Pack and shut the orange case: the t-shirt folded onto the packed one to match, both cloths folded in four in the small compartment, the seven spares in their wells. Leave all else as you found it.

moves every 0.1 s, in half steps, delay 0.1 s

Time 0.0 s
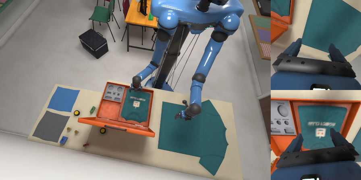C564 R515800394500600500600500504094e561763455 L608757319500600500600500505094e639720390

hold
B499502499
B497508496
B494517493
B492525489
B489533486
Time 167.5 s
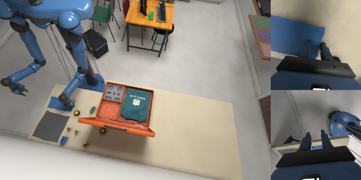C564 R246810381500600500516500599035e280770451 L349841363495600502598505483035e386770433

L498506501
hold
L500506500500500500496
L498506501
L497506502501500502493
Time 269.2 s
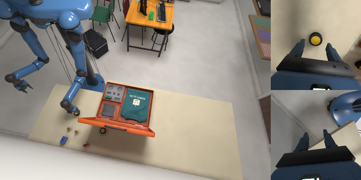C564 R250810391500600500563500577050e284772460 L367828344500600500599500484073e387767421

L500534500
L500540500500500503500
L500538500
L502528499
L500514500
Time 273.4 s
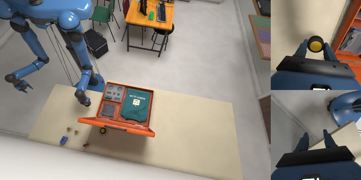C564 R250810391500600500563500577050e284772460 L400815365499600499599501484054e395772445

L574494548
L571496547500500497500
L570498545
L569500544
L570500545
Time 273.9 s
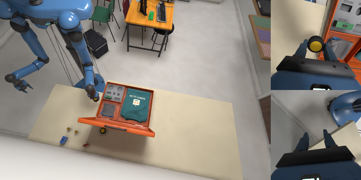C564 R250810391500600500563500577050e284772460 L420814378500600499599500484054e394772453

L573500546
L574502548
L574502548
L571502547
L570502545
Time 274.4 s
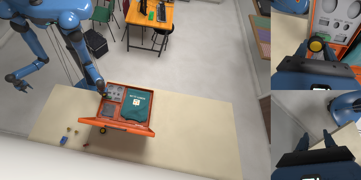C564 R250810391500600500563500577050e284772460 L439815391500600499599500484054e393772454

L568504542
L564504540502500499500
L559504536
L552504531
L547504528
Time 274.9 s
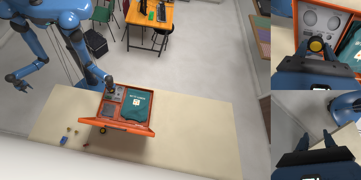C564 R250810391500600500563500577050e284772460 L456816403500600500599500484054e395772451

L540506528
L535506524
L531504519
L525504517
L521504515
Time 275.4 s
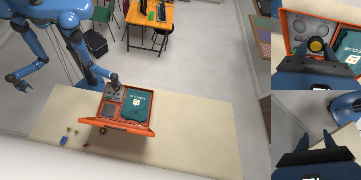C564 R250810391500600500563500577050e284772460 L467817409500600500599500484054e399772449

L518508511
L514510509
L510516507
L510524507
L510530507
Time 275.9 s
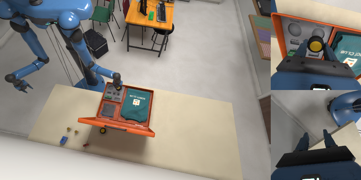C564 R250810391500600500563500577050e284772460 L471821412500600500599500484054e400772449

L507532507
L505530504
L505526504
L502516503
hold
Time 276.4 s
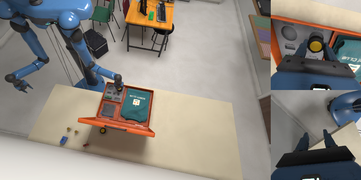C564 R250810391500600500563500577050e284772460 L473829414500600500599500484054e401772449

hold
hold
L500504503
L502508506
L503508508
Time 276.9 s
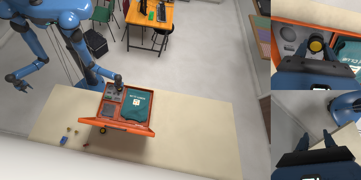C564 R250810391500600500563500577050e284772460 L473830414500600500599500484054e400772449

L500508507
hold
hold
hold
hold
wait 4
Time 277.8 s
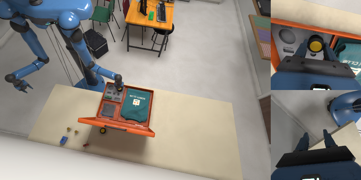C564 R250810391500600500563500577050e284772460 L473831415500600500599500484054e400772449

L500500500
L500502500
L500504500
L500506500
L500508500
L500508500
L500508500
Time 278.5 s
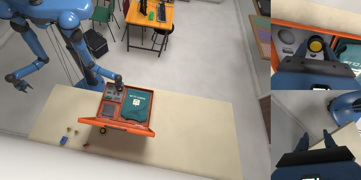C564 R250810391500600500563500577050e284772460 L473833415500600500599500484054e400772449

L500508500
L500508500
L500506500
L500506500
L500508500
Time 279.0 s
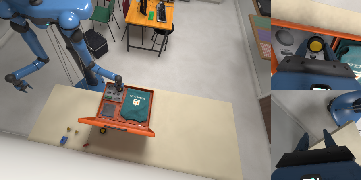C564 R250810391500600500563500577050e284772460 L473836415500600500599500484054e400772449

L500506500
hold
hold
L502500499
hold
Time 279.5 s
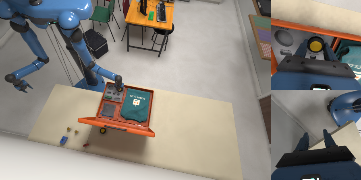C564 R250810391500600500563500577050e284772460 L473836415500600500599500484054e401772449

hold
L500500500
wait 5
L500500500500500500514
L500500500500500500509
hold
hold
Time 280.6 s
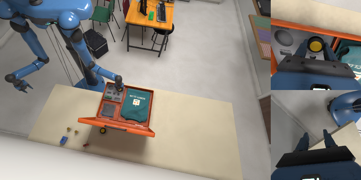C564 R250810391500600500563500577050e284772460 L473836415500600500599500484061e401772449

hold
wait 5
L500492500
L498482501
L500466503
L501448502
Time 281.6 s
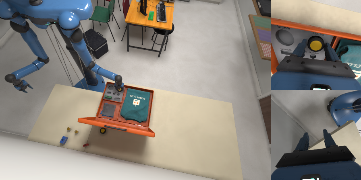C564 R250810391500600500563500577050e284772460 L473833415500600500599500484063e400772449

L502436499
L504428495
L506428488500500500497
L510434483
L511446482
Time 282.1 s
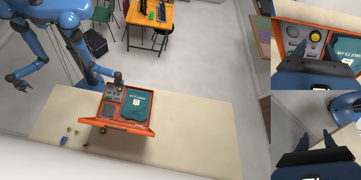C564 R250810391500600500563500577050e284772460 L474815413501600500599499484063e404772447

L510460483
L508474487
hold
hold
hold
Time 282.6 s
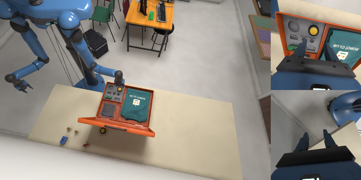C564 R250810391500600500563500577050e284772460 L476807410501600500599499484060e407771445

hold
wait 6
B501501502
B502502510
B505505521
B508509532
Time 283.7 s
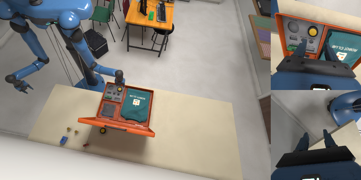C564 R253810387500600500561500580050e285772457 L478807414501600500599499487060e409771446

B510512542
B512514551
B514517560
B515519567
B516520572
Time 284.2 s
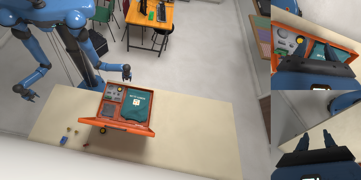C564 R282810362500600500543500590050e299772438 L497807434501600500600499508060e422771452

B517520575
B518521577
B517521576
B517521575
B516520571
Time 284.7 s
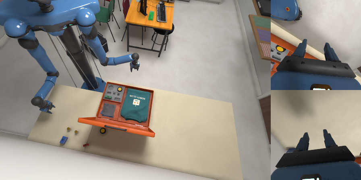C564 R330810339500600500515500599050e324772416 L515807470500600500593499536060e438771465

B515518566
B513516558
B512514550
B510511541
B507507530
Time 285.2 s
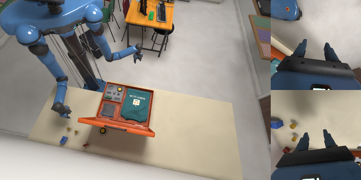C564 R368810331499600500494500600050e346772405 L521807498500600500584500555060e446771477

B504504518
L497496500500500500500 B502502508
hold
hold
hold
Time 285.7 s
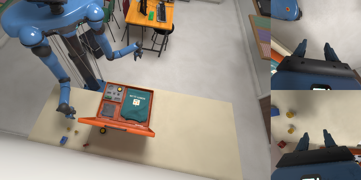C564 R373810330500600500491500600050e349772404 L521807503500600500582500558060e448771480

hold
hold
hold
hold
hold
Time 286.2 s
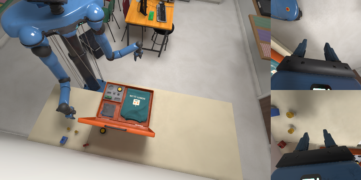C564 R373810330500600500491500600050e349772404 L521807503500600500582500558060e448771479

hold
hold
R503500493500506500500
R502500486500510500500
R501500482500514500500
